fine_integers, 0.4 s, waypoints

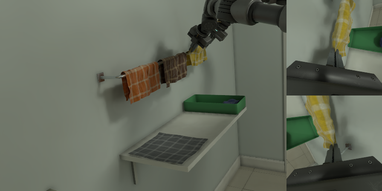R 733 -369 1182, 71 1 -71, 71 1 71, 2. L 731 -180 1181, 66 -37 -65, -71 0 -71, 2. Base. Camera 41 1253 1339, 57 -79 -23, -82 -56 -12
73267,-36948,118173,17533,17723,7334,216,73108,-18036,118135,-17051,19955,-11315,215,0,0,0

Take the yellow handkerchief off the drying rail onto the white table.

73106,-36905,118342,17533,17728,7320,414,72981,-18088,118237,-17051,19965,-11307,508,1,0,4
